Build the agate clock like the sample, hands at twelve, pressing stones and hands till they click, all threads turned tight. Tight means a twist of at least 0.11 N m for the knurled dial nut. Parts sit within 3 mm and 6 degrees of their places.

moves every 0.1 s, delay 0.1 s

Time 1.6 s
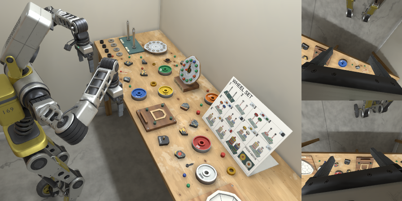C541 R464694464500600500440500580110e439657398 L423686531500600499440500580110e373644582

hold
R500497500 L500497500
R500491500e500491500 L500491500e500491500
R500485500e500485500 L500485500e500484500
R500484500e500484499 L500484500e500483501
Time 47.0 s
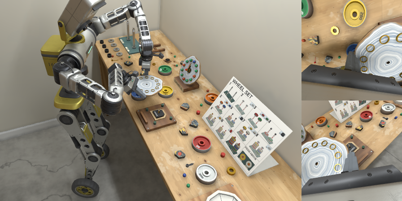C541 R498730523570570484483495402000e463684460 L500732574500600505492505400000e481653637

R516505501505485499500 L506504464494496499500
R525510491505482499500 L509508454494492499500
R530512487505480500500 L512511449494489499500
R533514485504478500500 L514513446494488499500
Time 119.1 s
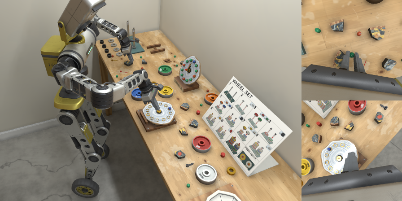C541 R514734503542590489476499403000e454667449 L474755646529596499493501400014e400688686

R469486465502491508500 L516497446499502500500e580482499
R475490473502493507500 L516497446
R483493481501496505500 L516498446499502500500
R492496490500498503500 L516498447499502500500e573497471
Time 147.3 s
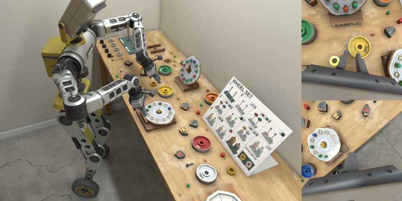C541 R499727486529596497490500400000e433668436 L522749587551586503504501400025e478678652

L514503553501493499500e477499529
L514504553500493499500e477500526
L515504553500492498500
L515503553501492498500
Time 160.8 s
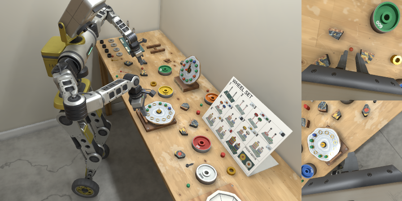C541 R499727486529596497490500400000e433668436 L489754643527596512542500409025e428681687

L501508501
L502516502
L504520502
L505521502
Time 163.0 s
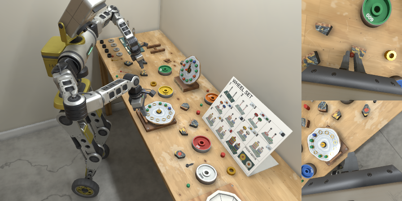C541 R499727486529596497490500400000e433668436 L492756630527596511539500408014e442680683

L512497446500505500500e554498466
L512496445500505500500e550498461
L512496445499505500500e544497460
L512495445499506500500
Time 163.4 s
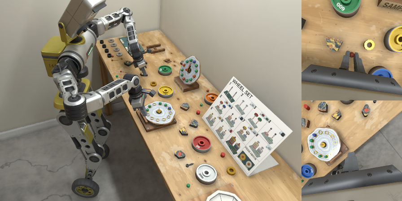C541 R499727486529596497490500400000e433668436 L497754607528595510532501405014e465678668

L512496446500506500500
L512496446500505500500
L512496446499505500500
L512496446499506500500e521500453
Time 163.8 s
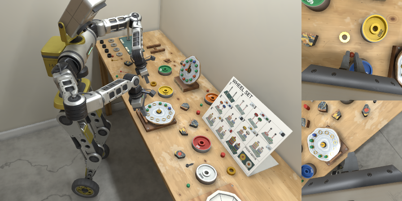C541 R499727486529596497490500400000e433668436 L502752584528596508524501403014e480679649

L512496446500506500500e517498451
L513495445500505499500
L513495446500505499500
L512496449499505500500
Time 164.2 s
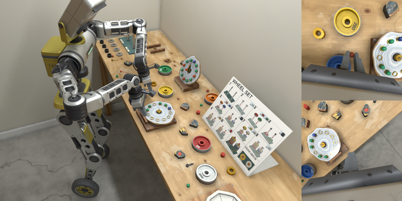C541 R499727486529596497490500400000e433668436 L507750561529596505516501401014e488679627

L510497453499505500500
L508497463499504500500
L506498475500503499500
L503499488
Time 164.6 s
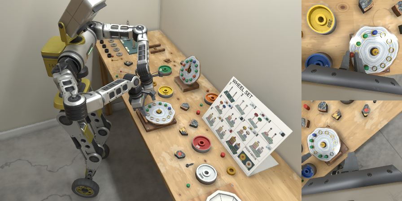C541 R499727486529596497490500400000e433668436 L511749541529596503510500400014e489680609

L501500496
hold
hold
L500508501
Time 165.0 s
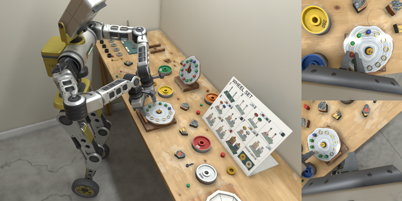C541 R499727486529596497490500400000e433668436 L512749538530595503508500400014e489681606

L500515501
L500517500
L500513500
L500507500
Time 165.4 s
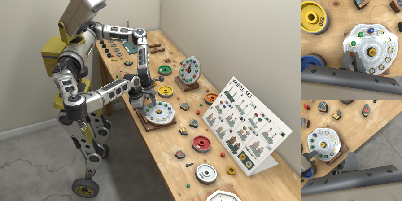C541 R499727486529596497490500400000e433668436 L512754538530595503508500400014e488683606

L500502500500500500510
L500501500500500500507
hold
hold
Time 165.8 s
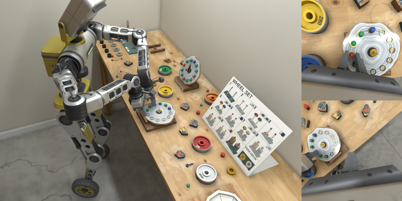C541 R499727486529596497490500400000e433668436 L512755538530595503508500400021e488684606

L500498500
L500492500
L501487500
L503490501
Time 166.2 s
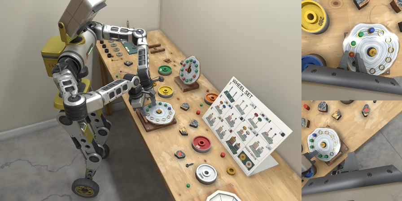C541 R499727486529596497490500400000e433668436 L512753538530595503508500400021e488684606

L505496501500500501479
hold
L502502500
L500505500
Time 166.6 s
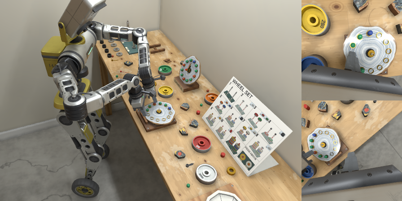C541 R499727486529596497490500400000e433668436 L513752538529596503508500400000e489682606

L500507500
L500508500
L500510500
L501510500500500500500
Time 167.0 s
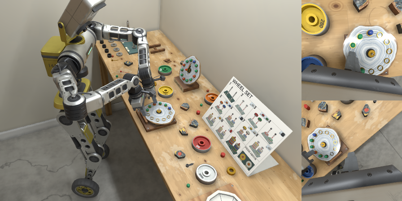C541 R498727486530595497490500400000e433668436 L513753538529596502508500400000e488683606

hold
hold
L500497500
L499485504500500501525
L495480519e502483522
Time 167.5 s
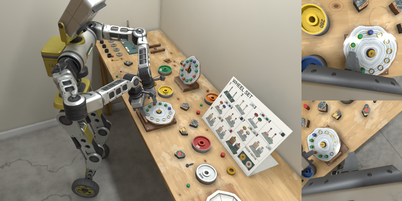C541 R499727486529596497490500400000e433668436 L513752538529596503508500400000e488683606

L489484536500501501500
L485493548
L484500552500501502500
L483503553500501502500
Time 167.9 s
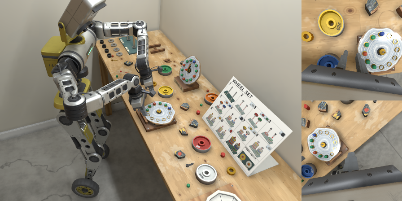C541 R499727486529596497490500400000e433668436 L509746554528596502507500400025e489677620

L483503553500502502500
L483503553500502502500
L482504553501501502500e477498551
L482504553501501502500e473496548
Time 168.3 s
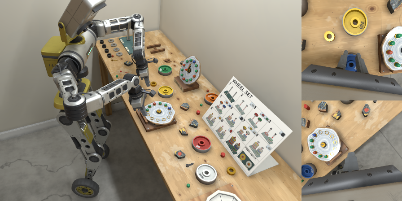C541 R499727486529596497490500400000e433668436 L502747577526597501505500400025e483677643

L481503552500501502500
L479503552500501502500
L477505552501501503500
L477503550
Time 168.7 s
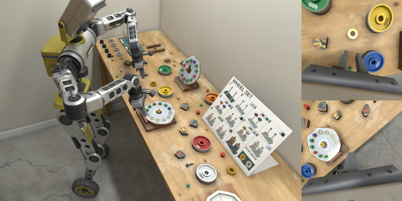C541 R499727486529596497490500400000e433668436 L493749599523597501503500400025e469677665

L476503549500501502500
L473503549500502502500
L472504549
L471503548501501502500
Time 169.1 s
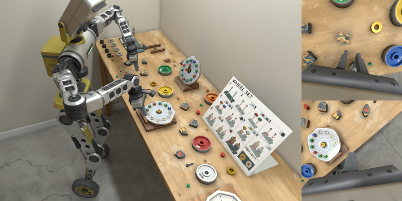C541 R499727486529596497490500400000e433668436 L482750620521598500501500400025e445679682

L469503547501501503500e423509512
L467503546
L467504544500501502500
L465503544500501502500
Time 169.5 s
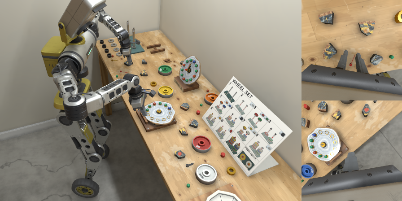C541 R499727486529596497490500400000e433668436 L469751640518598500499500400025e412682688

L464503544500501502500e430500479
L463503543501501502500e438496475
L463504542501502502500e448493473
L463504542500502502500e455489473
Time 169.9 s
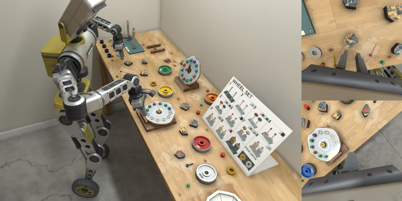C541 R499727486529596497490500400000e433668436 L454753658516599500498500400025e381682680

L463503542500502502500
L465503540500501502500e478475481
L467503537500501502500e488465487
L474502529e496467492
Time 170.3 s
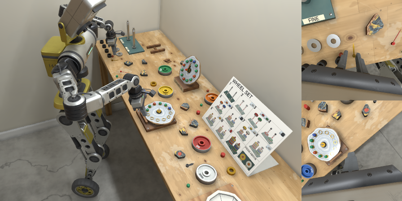C541 R499727486529596497490500400000e433668436 L439754676513599499496499400025e366675670

L482501520501501501500e501476496
L492501510e504487500
L498500504
hold
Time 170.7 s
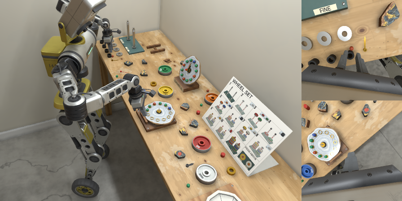C541 R499727486529596497490500400000e433668436 L433755683512599499495500400025e365664668

hold
L501508499500498500500e507497505
L502517499500496500500e513495510
L502522499500496500500e515500512
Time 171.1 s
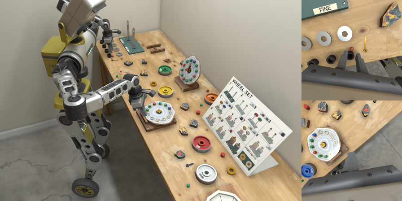C541 R499727486529596497490500400000e433668436 L433757683512599500497500400025e366664669

L502522499
L502518500
L502514500
L502508500
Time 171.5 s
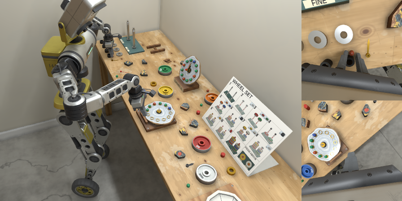C541 R499727486529596497490500400000e433668436 L434764683512599500499500400025e372665673

hold
hold
L500499500500500500475
hold
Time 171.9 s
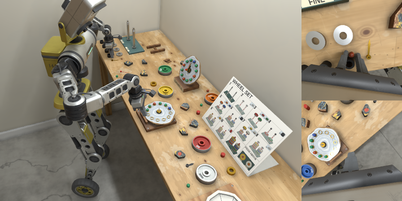C541 R499727486529596497490500400000e433668436 L434767683512599500499500400024e373666674

L499500498
hold
hold
hold
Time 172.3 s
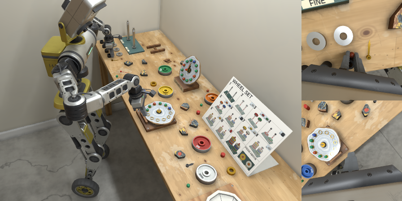C541 R499727486529596497490500400000e433668436 L434766683512599500499500400014e373666674

R499488501500501500500 L499487499
R498475502500503500500 L502474496
R496461503500504500500 L512470484500501500500e497492495
R495454504500505500500 L524475472500503500500e505498503
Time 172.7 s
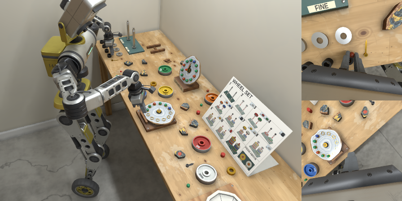C541 R498720487529596496487500401000e433667436 L435759682512599500499500400014e371663672

R495449505500505500500 L532480464500504500500e515503511
R495449505500505500500 L535484459499504500500e524507517
R496451505500505500500 L536486458500505500500e531511521
R496455504500505500500 L536487457500505500500e538514523
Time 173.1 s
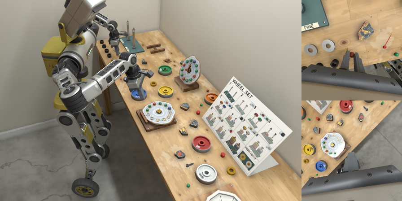C541 R496699489529595494480500402000e433659438 L448751666512599499494500400014e377664676

R496465503500504500500 L535488456500505500500e545516523
R497477502 L533489455499504500500e552518520
R499489501500501501500 L531491453499504500500e557520517
L530492452500505500500
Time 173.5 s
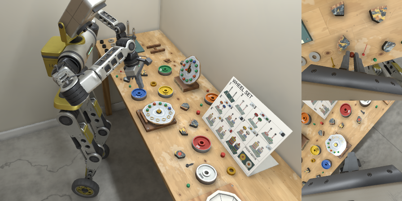C541 R494685490529595493476500403000e434653440 L463746647511599498487500401014e396670685

R501500500 L527494450500505500500
L524496447500505499500
L521498446500505499500
L519499446499505500500
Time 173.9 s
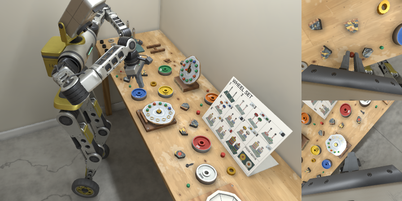C541 R495685490528596493475500403000e434652441 L473744625512599498479501402014e425679687

L517501445499505500500
L516502444500505500500e566514466
L515503444500505500500
L515503445500505500500
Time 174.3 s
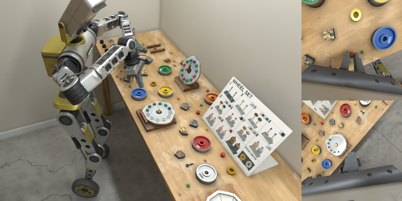C541 R495685490528596493475500403000e434652441 L481744602511599497472500404014e455687676

L514503444499505500500
L514503444499505499500
L514503444499505499500
L514503445500505500500e529502447
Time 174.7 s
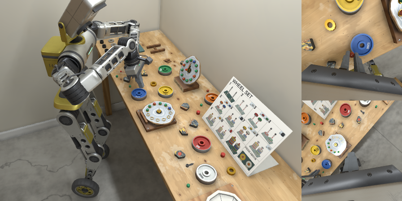C541 R495685490528596493475500403000e434652441 L487745578511599496465500406014e475692655

L514503445500505500500
L514503445499505499500
L515503445499505499500
L515503445499505500500
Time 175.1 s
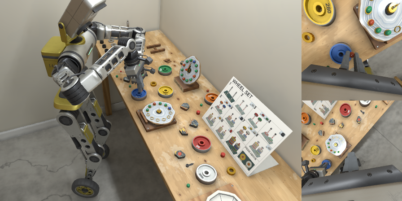C541 R495685490528596493475500403000e434652441 L492747554511599495459500409014e485693632

L515503444499505500500
L514502444499505500500
L514502447500505499500
L513502451500505499500
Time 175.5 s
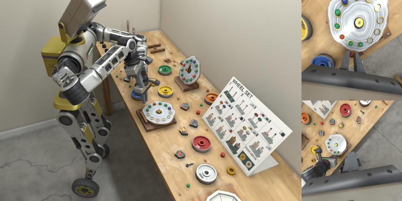C541 R495685490528596493475500403000e434652441 L498748531510599495453500412014e487694608

L511502462499504499500
L508501473499503499500
L505501487
hold
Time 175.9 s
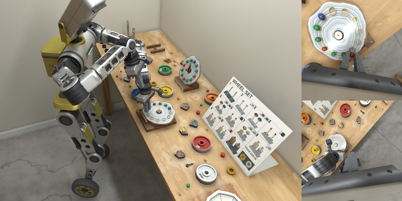C541 R495685490528596493475500403000e434652441 L502749516510599494448500415014e484693591

L501500500
hold
L500501500
L501508500
L501515500
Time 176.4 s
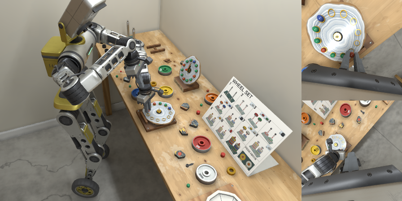C541 R495685490528596493475500403000e434652441 L502749516511599494448500415014e484693590

L501516500
L500513500
L500507500
L500503500500500500510
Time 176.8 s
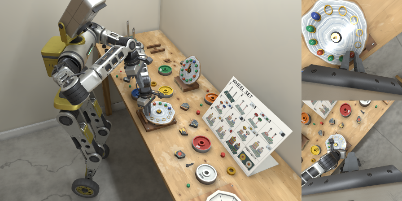C541 R495685490528596493475500403000e434652441 L503755516510599494448500415014e483696590

L500501500500500500507
hold
hold
L500498500
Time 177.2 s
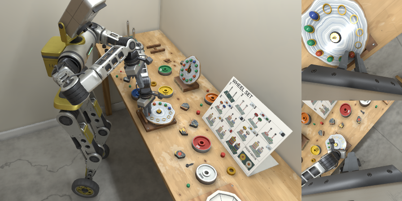C541 R495685490528596493475500403000e434652441 L503756516510599494448500415021e483696590

L500493500
L501487500
L503489499
L504495498500500500479
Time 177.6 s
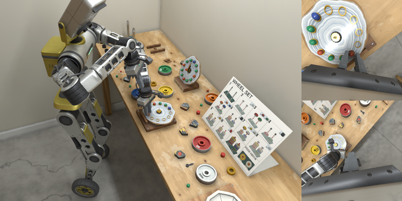C541 R495685490528596493475500403000e434652441 L503753516510599494448500415021e483695590

hold
L501502499
L500505500
L500508500
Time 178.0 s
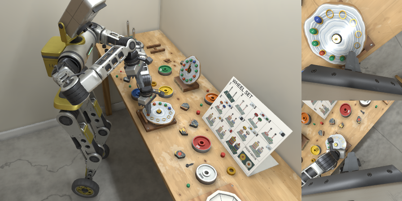C541 R495685490528596493475500403000e434652441 L504752515511599494448500415000e483694589

L500508500
L501510500
R501501499 L501510500
hold
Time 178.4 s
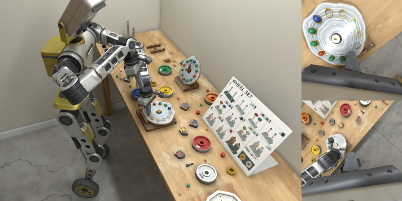C541 R494685490529596493475500403000e434652441 L504753515511599494448500415000e483695589

hold
L501497501
R501501501500499500525 L501484504500499500500
R498506510500496499500 L502475519499497499500
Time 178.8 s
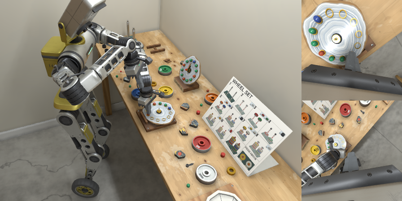C541 R495685490528596493475500403000e434652441 L504752515510599494448500415000e483694589

R494513521500492498500 L502475536499495498500
R492521532501489498500 L504481548499494498500
R491526539501486498500e511499506 L504486553499493498500
R490528542501484498500 L504489555499493497500
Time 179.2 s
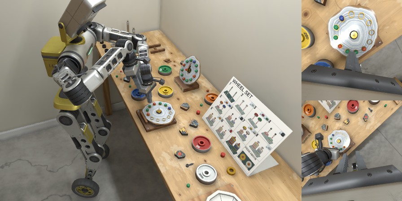C541 R492692500531595497488501401025e436653441 L505743531514599493454500411000e487690603

R489528544501483498500 L504490556500493497500
R489529544501483498500 L504490556500492498500
R489529544501484498500 L504490555499492498500
R489529544502484498500 L504490555499493498500
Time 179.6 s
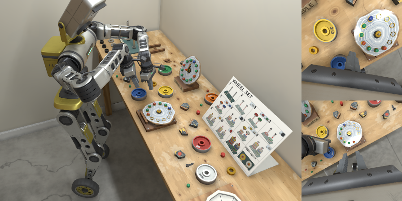C541 R488704518534594506513502401025e444653446 L507738554518598494465501406000e487688626

R488529544502483498500e525503522 L504490556500493497500
R488529544501483498500 L504489555500493497500
R488528544501484497500 L504489555499493498500
R489528544502484497500 L504490556499493498500
